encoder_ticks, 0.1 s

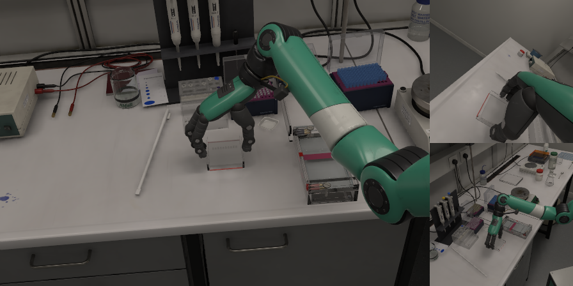R joints 21 40 69 33 -91 -60, 768 -137 969, 0 0 -100, 71 71 0, 77, tips 22 9 153, 30 106 155, 6 106 155. Camera 150 488 1711, 55 -53 -64, -74 -67 -7
2291,2505,2829,2429,1008,1362,77,22,9,153,30,106,155,6,106,155

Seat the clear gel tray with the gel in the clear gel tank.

2320,2490,2897,2440,946,1370,63,21,15,153,30,100,155,6,103,154
